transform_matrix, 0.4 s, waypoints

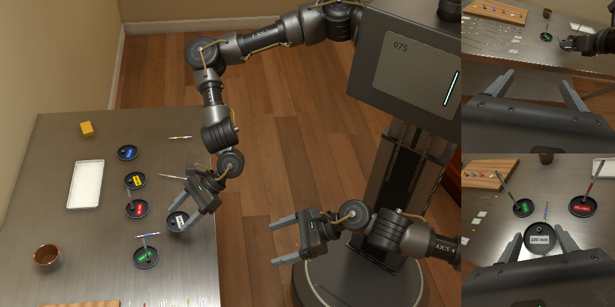R 628 -356 932, 74 -26 -62, -33 -94 1, 65. L 558 -86 990, 55 -66 -52, -77 -64 0, 92. Camera 1123 257 1961, -53 -46 -71, -65 76 -1
right matrix: 0.585 -0.332 0.740 0.628 -0.201 -0.943 -0.264 -0.356 0.785 0.005 -0.619 0.932; gripper: 0.065
left matrix: 0.328 -0.769 0.549 0.558 -0.398 -0.640 -0.657 -0.086 0.857 -0.003 -0.516 0.990; gripper: 0.092

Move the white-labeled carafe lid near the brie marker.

right matrix: 0.621 -0.077 0.780 0.665 -0.049 -0.997 -0.059 -0.250 0.782 -0.002 -0.623 0.917; gripper: 0.060
left matrix: 0.328 -0.769 0.549 0.559 -0.398 -0.639 -0.658 -0.086 0.857 -0.003 -0.516 0.989
